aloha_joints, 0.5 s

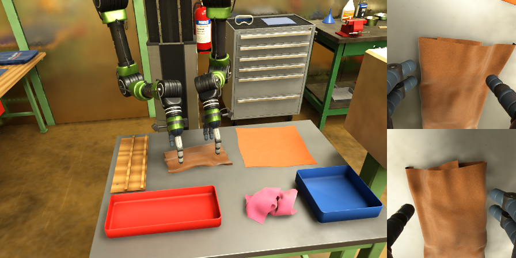R joints -39 5 106 -16 -71 -158, 477 53 898, 5 1 -100, -96 -27 -5, 98, tips 0 -58 145, 12 57 147, -12 57 146. L joints -11 -15 126 -19 -72 -153, 429 190 897, 5 1 -100, 96 28 6, 91, tips 0 55 145, 12 -53 147, -12 -53 147. Torso joints 658. Base. Camera 1353 162 1560, -84 -4 -54, -3 100 -4
[-0.199, -0.260, 2.203, -0.340, -1.265, -2.665, 0.72, 0.000, 0.055, 0.145, 0.012, -0.053, 0.147, -0.012, -0.053, 0.147, -0.672, 0.092, 1.848, -0.287, -1.246, -2.753, 0.78, 0.000, -0.058, 0.145, 0.012, 0.057, 0.147, -0.012, 0.057, 0.146, 0.658, 0.000, 0.000, 0.000]

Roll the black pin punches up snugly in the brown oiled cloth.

[-0.214, -0.255, 2.142, -0.345, -1.253, -2.630, 0.75, 0.000, 0.057, 0.145, 0.012, -0.056, 0.147, -0.012, -0.056, 0.147, -0.676, 0.096, 1.783, -0.263, -1.217, -2.749, 0.83, 0.000, -0.062, 0.145, 0.012, 0.060, 0.147, -0.012, 0.061, 0.146, 0.658, 0.000, 0.000, 0.000]
